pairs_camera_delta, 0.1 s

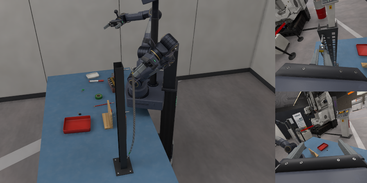R -223 -534 2263, -45 55 -70, -86 -6 51, 110. L -13 -85 1310, -74 68 -1, -24 -25 94, 14. Base. Camera 1301, 0 -84 -55

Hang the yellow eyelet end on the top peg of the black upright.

R: position x=+0 y=+0 z=+0 | L: position x=-8 y=+1 z=-2 rotation rx=+0.0 ry=-0.1 rz=+0.0 grip=-14 | base forward=+0 left=+0 turn_left=+0.0
